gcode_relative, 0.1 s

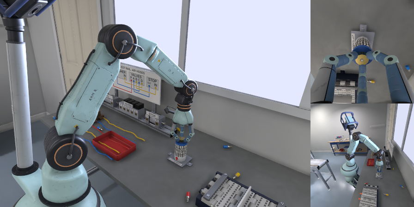R 437 -154 125, 0 -1 -100, 88 -48 0, 23, tips 0 -20 146, 17 9 146, -16 10 146. Base. Camera -276 -576 655, 71 58 -40, 64 -77 2

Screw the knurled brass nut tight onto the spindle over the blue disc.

G91 G1 X-0.3 Y0.9 Z0.7 A0.2 B0.3 C-8.2 S8.0
